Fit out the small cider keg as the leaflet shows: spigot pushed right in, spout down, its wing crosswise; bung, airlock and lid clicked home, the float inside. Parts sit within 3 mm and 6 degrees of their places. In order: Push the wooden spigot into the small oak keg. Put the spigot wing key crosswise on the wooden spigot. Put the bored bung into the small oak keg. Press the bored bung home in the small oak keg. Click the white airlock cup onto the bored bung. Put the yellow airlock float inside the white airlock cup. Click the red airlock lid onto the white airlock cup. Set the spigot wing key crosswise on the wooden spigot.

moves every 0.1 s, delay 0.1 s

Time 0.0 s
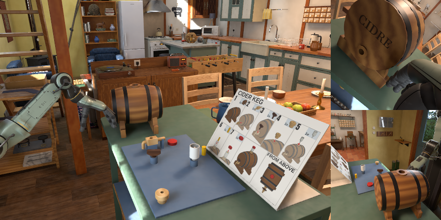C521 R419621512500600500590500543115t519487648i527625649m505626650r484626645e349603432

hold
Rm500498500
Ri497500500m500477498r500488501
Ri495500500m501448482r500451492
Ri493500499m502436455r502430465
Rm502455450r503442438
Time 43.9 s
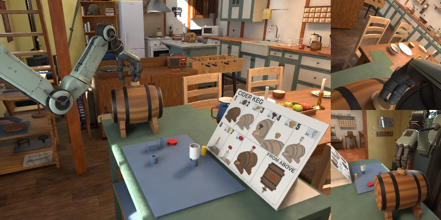C521 R454576549501600502567498574050t520521649i531590650m508590649r486549580e394578478

R501513499
R501515499
R501517499i499501501
R501518500i499502501
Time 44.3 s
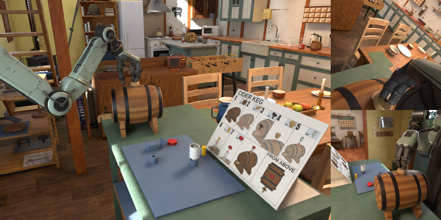C521 R454576549502600503567496574050t520521649i531590649m508590649r486549580e393579477

R500520500
R500522500
R503502503500500500500m501502502
R503502503
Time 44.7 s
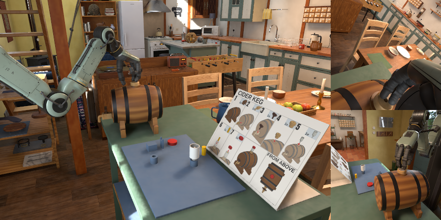C521 R454576549504600506567493574051t520521649i530591650m508590650r486549580e392580476

R503503503498500501500
Ri501499500m500501501
Rm500502501
Rm500502500
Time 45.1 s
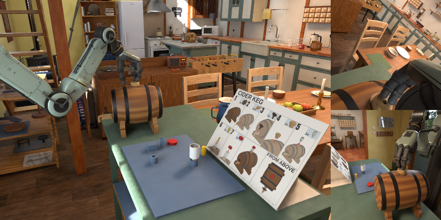C521 R455576549504600505567494574051t520521649i531591650m508591650r486549580e393580476

hold
R500497500
R500489500
R500488500m500499500
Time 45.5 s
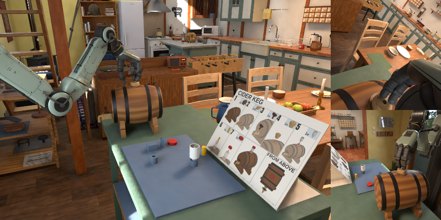C521 R455575549503600504567495574051t520521649i531591650m508592650r486549580e393579477

hold
hold
hold
R502486496500501500500t500499500i500501500m500501500
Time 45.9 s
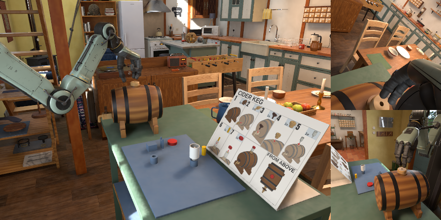C521 R455573549503600504567495574051t520521649i531591650m508591650r486549580e394578478

R506476489500502500500i500502500m500502500
R516488477500505500500t500497500i500503500m500503500
R527506466500507501500
R533516460500508501500
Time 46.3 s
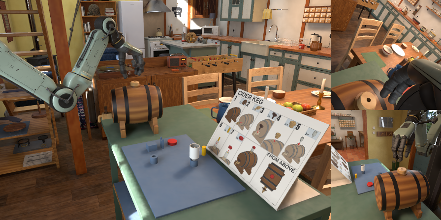C521 R460568542503600504571495571055t519519649i531593650m508593650r486549580e398576478

R534518460499509500500
R533519462499509500500
R532519463500508500500
R532519462500509500500
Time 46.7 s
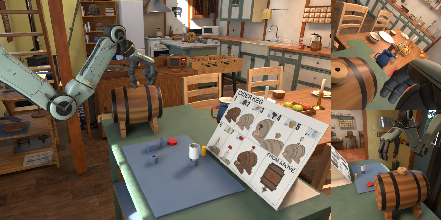C521 R474575525502600503579496561056t519518649i531594650m508594650r486549580e401579468

R533518461499509500500
R534518461499509500500
R533519462500509500500
R532519462500509499500
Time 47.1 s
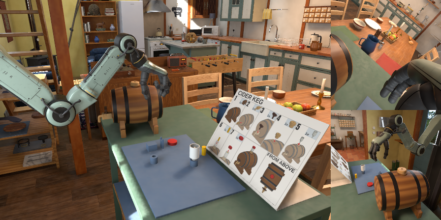C521 R491585505502600503587497548056t519518649i531594650m508594650r486549580e404582456

R532518462499508499500
R532518461499508500500
R533518461500509500500
R533519462500509499500
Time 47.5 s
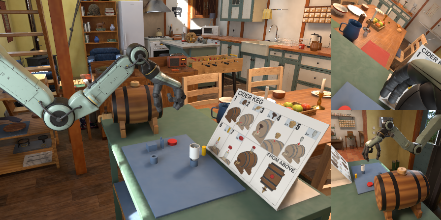C521 R505593488501600502593498537056t519518649i531594650m508594650r486549580e408581449

R533518462499509499500
R533518462499509499500
R532518463500508499500
R529522467500508499500
